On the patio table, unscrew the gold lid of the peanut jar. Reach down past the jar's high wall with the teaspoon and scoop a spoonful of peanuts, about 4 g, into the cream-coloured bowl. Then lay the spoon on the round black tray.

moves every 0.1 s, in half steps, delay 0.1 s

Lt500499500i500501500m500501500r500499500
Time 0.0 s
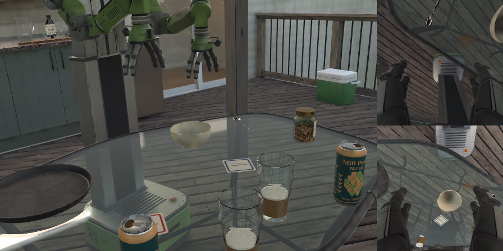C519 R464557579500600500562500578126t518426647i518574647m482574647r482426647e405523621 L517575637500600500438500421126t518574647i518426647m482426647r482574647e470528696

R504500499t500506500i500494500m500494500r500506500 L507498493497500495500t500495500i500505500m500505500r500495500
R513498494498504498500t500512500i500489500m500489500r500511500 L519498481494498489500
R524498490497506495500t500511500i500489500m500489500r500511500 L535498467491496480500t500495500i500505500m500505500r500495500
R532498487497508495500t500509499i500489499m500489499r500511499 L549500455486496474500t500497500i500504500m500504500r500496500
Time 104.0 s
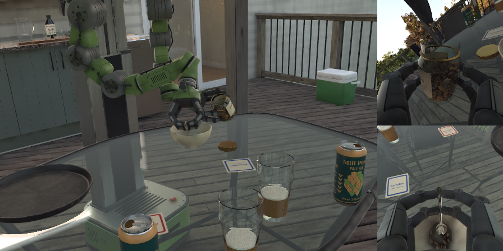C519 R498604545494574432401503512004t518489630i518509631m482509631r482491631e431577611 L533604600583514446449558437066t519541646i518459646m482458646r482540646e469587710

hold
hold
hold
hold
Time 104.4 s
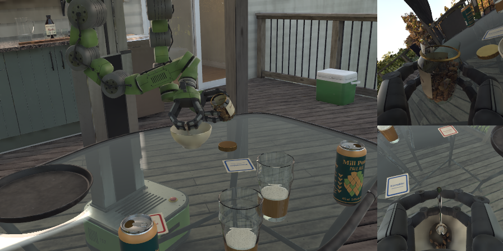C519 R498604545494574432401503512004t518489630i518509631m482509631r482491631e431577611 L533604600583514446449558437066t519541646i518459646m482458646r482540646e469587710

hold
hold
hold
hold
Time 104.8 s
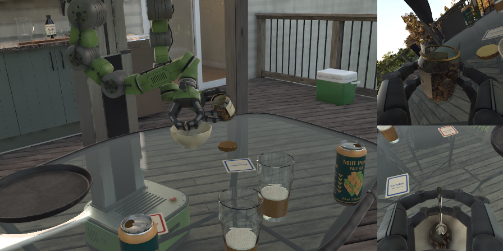C519 R498604545494574432401503512004t518489630i518509631m482509631r482491631e431577611 L533604600583514446449558437066t519541646i518459646m482458646r482540646e469587710

hold
hold
R495500503500506500500
R493502507498512500500
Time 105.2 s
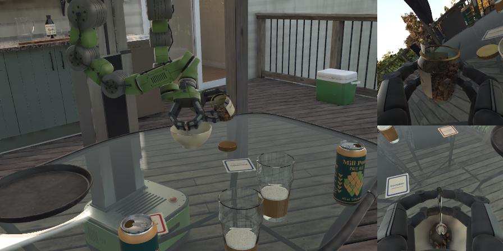C519 R498604546493574433401503514004t518489630i518509631m482509631r482491631e431577611 L533604600583514446449558437066t519541646i518459646m482458646r482540646e469587710

R492504511496518497500
R490508515496522497500
R489508517496524499500
R489510517498526500500
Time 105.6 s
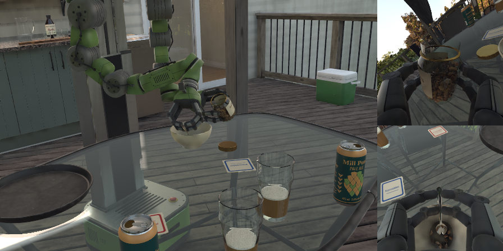C519 R496605548483572432404504528004t518489630i518509631m482509631r482491631e434576611 L533604600583514446449558437066t519541646i518459646m482458646r482540646e469587710

R489510517500526498500
R492508515505522497500
R492510515509518495500
R494508511509516493500
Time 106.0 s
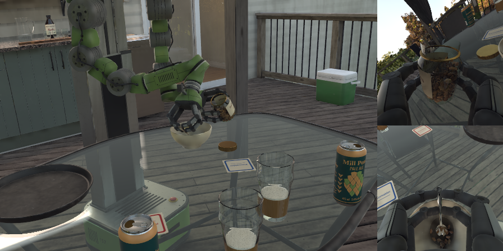C519 R494608552474574438410505544004t518489631i518509631m482509631r482491631e437574610 L533604600583514446449558437066t519541646i518459646m482458646r482540646e469587710

R496508512511514494500
R498508512511510494500
R500508512511508494500
R502506510509504493500
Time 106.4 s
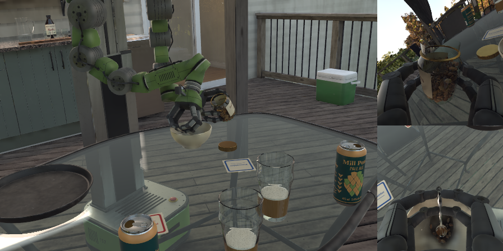C519 R494610554473580447415506552004t518489631i518509630m482509631r482491631e438574609 L533604600583514446449558437066t519541646i518459646m482458646r482540646e469587710

R503504509509502493500
R501502508511500494500
R501498506511500494500
R501498504511500492500
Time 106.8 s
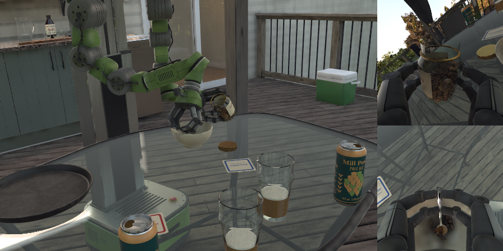C519 R494611556477586454415506553004t518489631i518509630m482509631r482491631e437573608 L533604600583514446449558437066t519541646i518459646m482458646r482540646e469587710

R501498504511500492500
R501496504511500492500
R501496504513500492500
R502496502513498492500
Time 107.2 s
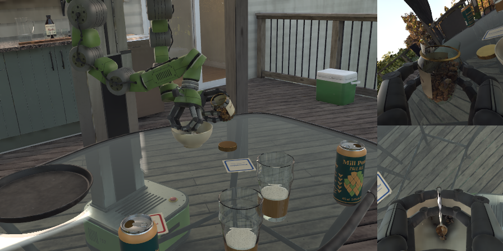C519 R495610557482591462416506554004t518489631i518509630m482509631r482491631e437573607 L533604600583514446449558437066t519541646i518459646m482458646r482540646e469587710

R502496502511496492500
R502496502511496492500
R504496503513496492500
R504496501516496490500
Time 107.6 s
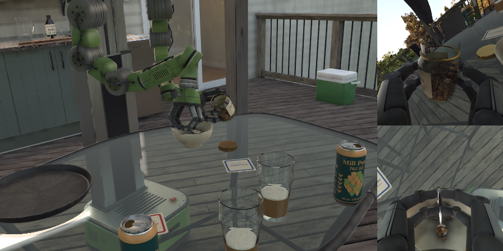C519 R496610557489595470415506552004t518489631i518509630m482509631r482491631e436573606 L533604600583514446449558437066t519541646i518459646m482458646r482540646e469587710

R505496497518496489500
R503496494518494489500
R501494492520492489500
R500494490520490489500
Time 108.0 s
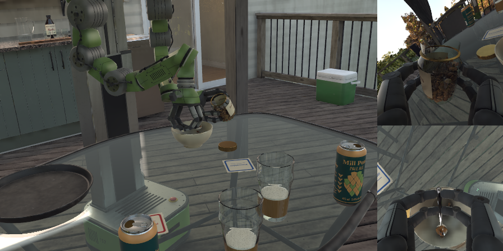C519 R498610557498599483413506549004t518489631i518509630m482509631r482491631e436573603 L533604600583514446449558437066t519541646i518459646m482458646r482540646e469587710

R500494486520490489500
R501492482520488489500
R501492480520486491500
R501492482517486493500
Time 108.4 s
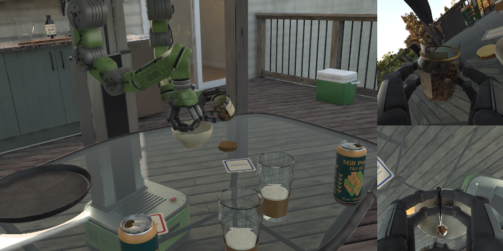C519 R498608553506600499409506541004t518489631i518509630m482509631r482491631e436571598 L533604600583514446449558437066t519541646i518459646m482458646r482540646e469587710

R500492486513490494500
R499494492509494495500
R499496496505496497500
hold
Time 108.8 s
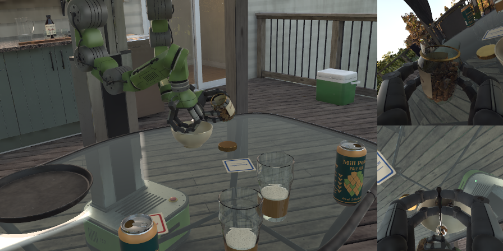C519 R499608551509599507407506536004t518489631i518509630m482509631r482491631e437569594 L533604600583514446449558437066t519541646i518459646m482458646r482540646e469587710

hold
hold
hold
hold
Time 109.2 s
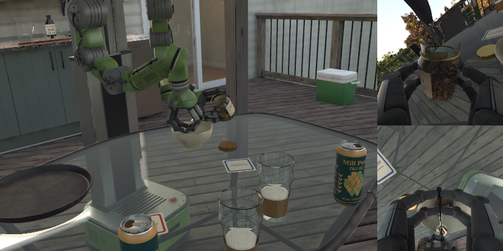C519 R499608551509599507407506536004t518489631i518509630m482509631r482491631e437569594 L533604600583514446449558437066t519541646i518459646m482458646r482540646e469587710

R500500502
hold
hold
hold
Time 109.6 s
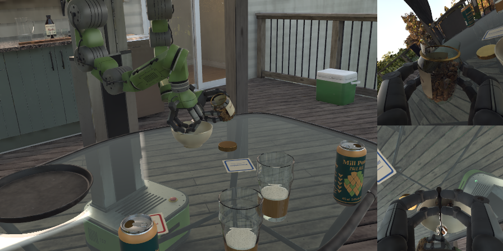C519 R499608551509599507407506536004t518489631i518509630m482509631r482491631e437570594 L533604600583514446449558437066t519541646i518459646m482458646r482540646e469587710

R498498500493498503500
R496498497485496504500
R497496495479492507500
R495494495472490510500
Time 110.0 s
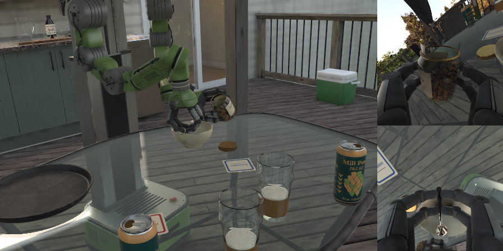C519 R498608550506600497406506533004t518489631i518509630m482509631r482491631e437570596 L533604600583514446449558437066t519541646i518459646m482458646r482540646e469587710

R494494497466490509500
R496496499464490509500
R498496498466488509500
R502496498466488509500
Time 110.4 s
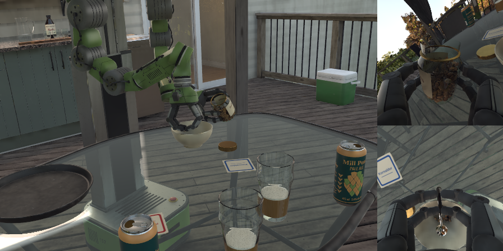C519 R498607548500596473403507523004t518489631i518509630m482509631r482491631e435573602 L533604600583514446449558437066t519541646i518459646m482458646r482540646e469587710

R506496499465490507500
R509498497465490507500
R508498499467490507500
R508498501469490505500
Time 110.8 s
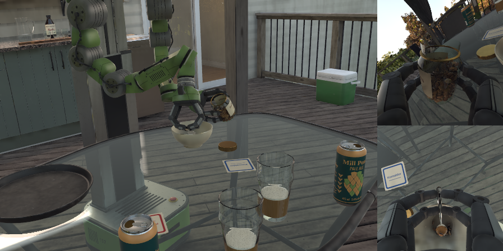C519 R499606547498586449401506514004t518489631i518509630m482509631r482491631e433576607 L533604600583514446449558437066t519541646i518459646m482458646r482540646e469587710

R506500503475492502500
R504500503482494501500
hold
R500500502498498502500
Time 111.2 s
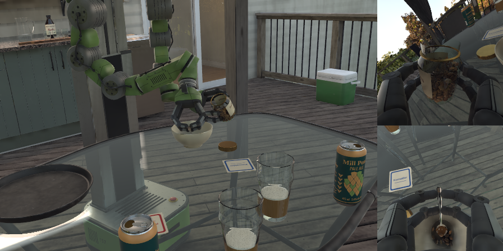C519 R501606547499578438401506509004t518489631i518509630m482509631r482491631e431578610 L533604600583514446449558437066t519541646i518459646m482458646r482540646e469587710

hold
hold
R498498500
hold
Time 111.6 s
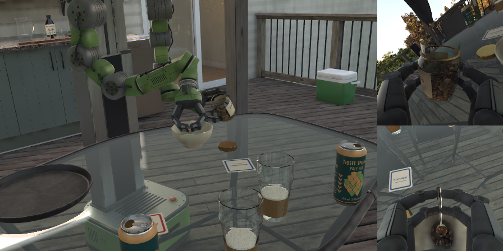C519 R501606547499578438400505508004t518489631i518509630m482509631r482491631e431578610 L533604600583514446449558437066t519541646i518459646m482458646r482540646e469587710

hold
R501498504498494500500
R505498505494488499500
R511500508492482499500
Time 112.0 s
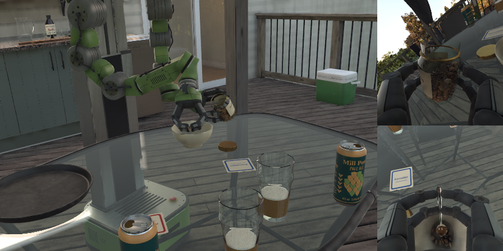C519 R502606547502577436400505504004t518489631i518509630m482509631r482491631e430579611 L533604600583514446449558437066t519541646i518459646m482458646r482540646e469587710

R515500508490476498500
R517500511490472498500
R514502512490470498500
R514502512492470499500
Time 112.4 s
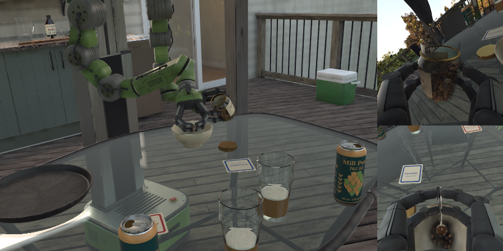C519 R506606549515572433402506484004t518489631i518509630m482509631r482491631e425581613 L533604600583514446449558437066t519541646i518459646m482458646r482540646e469587710

R512502512498470500500
R510504512504470501500
R508508513510472503500
R506510513514476504500
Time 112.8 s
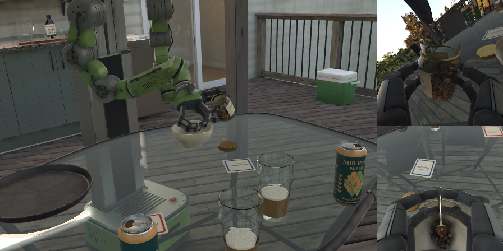C519 R509607552529574439407505463004t518489631i518509630m482509631r482491631e421582614 L533604600583514446449558437066t519541646i518459646m482458646r482540646e469587710

R506510513516480504500
R504510513515486506500t500502499r500505498
R500510512515490508500i500499500m500495497
R498508510517494509500
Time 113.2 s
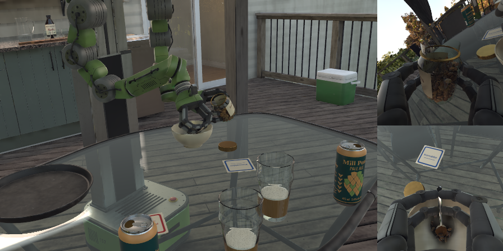C519 R510610555531582452412505453000t518491630i518505628m482509631r482491631e422581613 L533604600583514446449558437066t519541646i518459646m482458646r482540646e469587710

R497506506517496507500r500505497
R497504506517498507500
R497500504515500508500
R497498506513500508500
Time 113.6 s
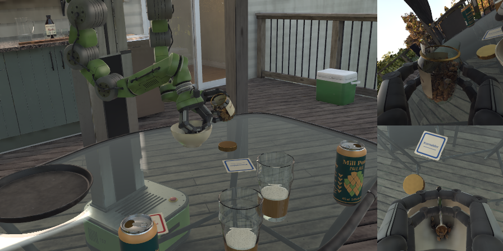C519 R510612556527589463412506452000t518491629i518505629m482509631r482491631e426579610 L533604600583514446449558437066t519541646i518459646m482458646r482540646e469587710

R497496506513500506500
R497494504513500506500
R495494503513500506500
R495494505511500506500
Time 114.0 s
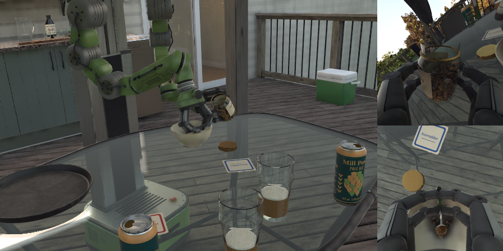C519 R509611557522593472412507453000t518491629i518505629m482509631r482491631e429577608 L533604600583514446449558437066t519541646i518459646m482458646r482540646e469587710

R495496505511502508500
R495496503513502508500
R495494503515502506500
R494494501515504506500
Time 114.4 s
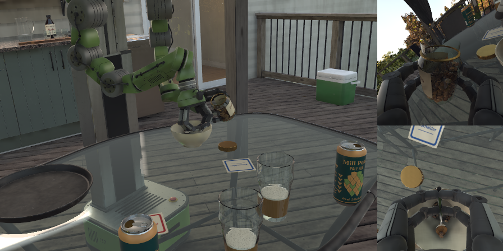C519 R508611558517597481411507454000t518491629i518505629m482509631r482491631e433574605 L533604600583514446449558437066t519541646i518459646m482458646r482540646e469587710

R492494497517508509500
R493494493519512509500
R491494491521514509500
R488492484521516509500
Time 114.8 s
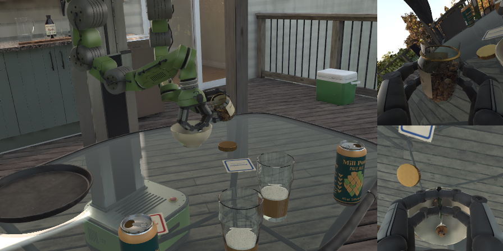C519 R507610557510599493408507462000t518491629i518505629m482509631r482491631e438570600 L533604600583514446449558437066t519541646i518459646m482458646r482540646e469587710

R489492480521518507500
R489490480521520505500
R489492480519518505500
R490492484514514504500
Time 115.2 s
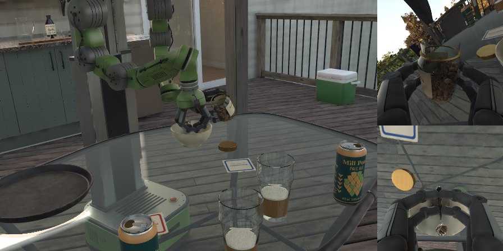C519 R504608553505600508403507477000t518491629i518505629m482509631r482491631e442565593 L533604600583514446449558437066t519541646i518459646m482458646r482540646e469587710

R493494491510510503500
R496496497504506503500
hold
R498498502
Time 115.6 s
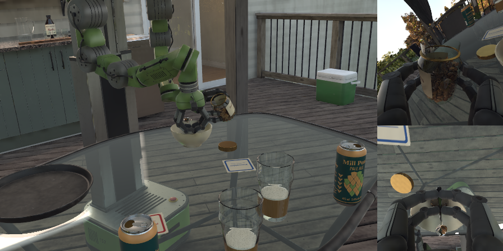C519 R503608552504599512402506482000t518491629i518505629m482509631r482491631e443563591 L533604600583514446449558437066t519541646i518459646m482458646r482540646e469587710

hold
hold
hold
R500498500494500499500
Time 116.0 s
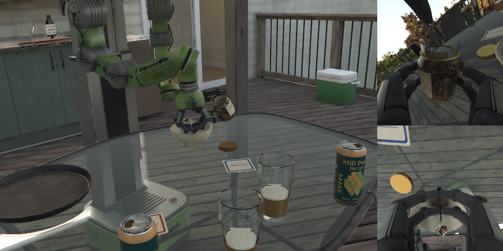C519 R503608551504599512402506482000t518491629i518505629m482509631r482491631e443563591 L533604600583514446449558437066t519541646i518459646m482458646r482540646e469587710

R502496498488500500500
R505494497480498501500
R505494497473498502500
R507494497471498502500
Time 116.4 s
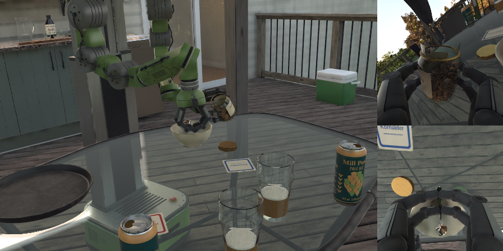C519 R504607550503600498402502480000t518491629i518505629m482509631r482491631e442565595 L533604600583514446449558437066t519541646i518459646m482458646r482540646e469587710

R506494499469498501500
R508494499469498503500
R506496501469500503500
R506496501468500499500
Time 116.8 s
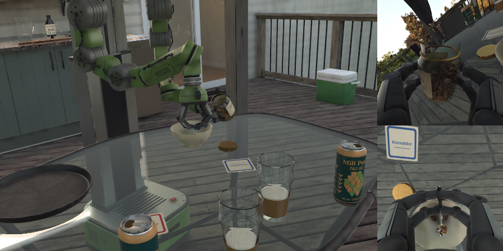C519 R506606549501597475402496480000t518491629i518505629m482509631r482491631e441568600 L533604600583514446449558437066t519541646i518459646m482458646r482540646e469587710

R504496503468498497500
R500494502470500495500
R498494502471500493500
R498496502469500491500
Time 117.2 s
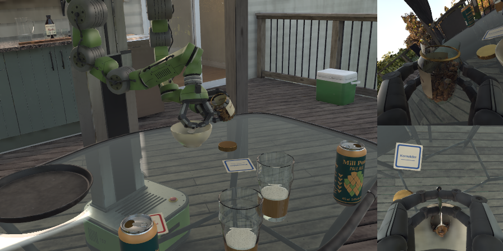C519 R507605548504589454402494480000t518491629i518505629m482509631r482491631e437573606 L533604600583514446449558437066t519541646i518459646m482458646r482540646e469587710

R498496502469500491500
R497498506471500491500
R497500508473500494500
R497504510477500494500
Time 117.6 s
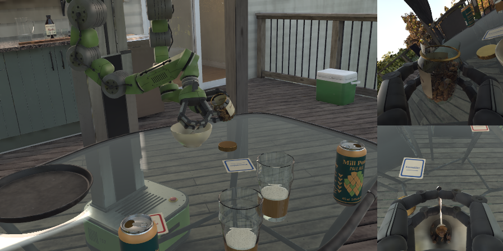C519 R507605549509576436402496481000t518491629i518505629m482509631r482491631e430578611 L533604600583514446449558437066t519541646i518459646m482458646r482540646e469587710

R496506512481500495500
R496506514488500496500
R494508513
R494508511504500501500
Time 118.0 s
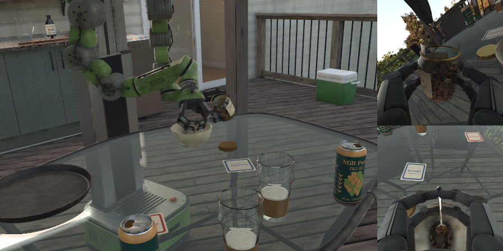C519 R506606551511570429402497482000t518491629i518505629m482509631r482491631e426580613 L533604600583514446449558437066t519541646i518459646m482458646r482540646e469587710

R496508512510500503500
R497508510514500504500
R497510510516500504500
R497510510516500504500
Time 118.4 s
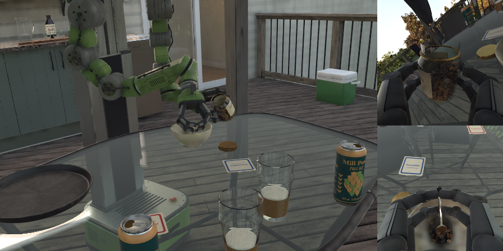C519 R506608553509576436402496481000t518491629i518505629m482509631r482491631e428579613 L533604600583514446449558437066t519541646i518459646m482458646r482540646e469587710

R497510510517500505500
R497508508519500505500
R497506506520500503500
R497504506518500503500
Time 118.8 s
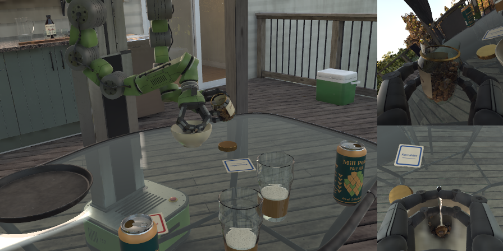C519 R505611555506584447402495481000t518491629i518505629m482509631r482491631e430578611 L533604600583514446449558437066t519541646i518459646m482458646r482540646e469587710

R497500506517500505500
R497496506517500505500
R497494506516500504500
R497494504516500504500
